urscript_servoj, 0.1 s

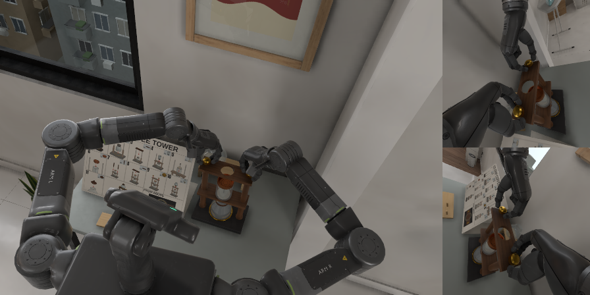R joints 82 54 -74 104 84 -63 5, 496 -186 1047, -1 -1 -100, 72 70 -1, 28, tips 15 26 124, 24 68 125, 6 68 126, -10 41 65, -22 39 59. L joints 93 22 -89 88 86 -56 10, 512 -37 1048, 0 1 -100, -53 85 0, 26, tips 15 -26 125, 24 -68 125, 6 -67 125, -9 -40 61, -22 -40 55. Torso joints 339. Base. Camera -253 -151 2037, 64 6 -76, 20 -98 9
servoj([1.4365, 0.9465, -1.2978, 1.8120, 1.4655, -1.1069, 0.0879]) # right
rq_move(182) # right
set_thumb([0.015, 0.026, 0.124]) # right
set_index([0.024, 0.068, 0.125]) # right
set_middle([0.006, 0.068, 0.126]) # right
set_ring([-0.010, 0.041, 0.065]) # right
set_little([-0.022, 0.039, 0.059]) # right
servoj([1.6271, 0.3827, -1.5552, 1.5302, 1.5017, -0.9699, 0.1710]) # left
rq_move(185) # left
set_thumb([0.015, -0.026, 0.125]) # left
set_index([0.024, -0.068, 0.125]) # left
set_middle([0.006, -0.067, 0.125]) # left
set_ring([-0.009, -0.040, 0.061]) # left
set_little([-0.022, -0.040, 0.055]) # left
set_torso([0.339])
set_base([0.000, 0.000, 0.0000])

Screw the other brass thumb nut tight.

servoj([1.4106, 0.8870, -1.2449, 1.6222, 1.7821, -1.1987, -0.5286]) # right
set_thumb([0.015, 0.025, 0.124]) # right
set_ring([-0.010, 0.041, 0.066]) # right
set_little([-0.021, 0.039, 0.059]) # right
servoj([1.6160, 0.3525, -1.5345, 1.6376, 1.1566, -1.1396, 0.8066]) # left
rq_move(181) # left
set_thumb([0.015, -0.025, 0.125]) # left
set_middle([0.006, -0.068, 0.125]) # left
set_ring([-0.009, -0.040, 0.063]) # left
set_little([-0.022, -0.040, 0.057]) # left
set_base([0.000, 0.000, 0.0002])
